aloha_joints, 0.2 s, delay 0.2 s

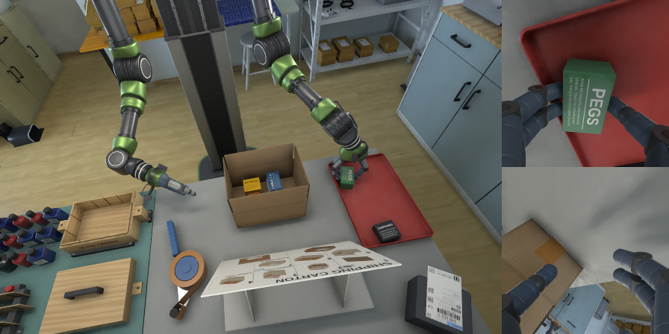R joints 13 -1 72 82 -69 94, 488 -117 869, 12 63 -77, -63 -55 -55, 60, tips 0 -40 146, 12 38 147, -12 38 146. L joints 26 10 66 -32 -45 -116, 513 466 818, 13 -4 -99, 33 94 0, 43, tips 0 30 146, 12 -29 147, -12 -30 147. Torso joints 782. Base. Camera 1008 116 1611, -61 1 -79, 15 98 -11
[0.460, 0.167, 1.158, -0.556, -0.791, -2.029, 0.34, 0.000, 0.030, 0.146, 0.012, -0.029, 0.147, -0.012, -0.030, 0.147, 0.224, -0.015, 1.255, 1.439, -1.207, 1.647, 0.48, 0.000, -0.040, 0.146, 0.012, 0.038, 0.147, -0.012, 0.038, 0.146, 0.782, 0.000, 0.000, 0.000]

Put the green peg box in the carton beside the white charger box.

[0.459, 0.152, 1.218, -0.534, -0.831, -2.059, 0.20, 0.000, 0.013, 0.140, 0.012, -0.016, 0.144, -0.012, -0.016, 0.143, 0.225, -0.015, 1.255, 1.439, -1.207, 1.647, 0.48, 0.000, -0.039, 0.146, 0.012, 0.039, 0.147, -0.012, 0.038, 0.146, 0.782, 0.000, 0.000, 0.000]
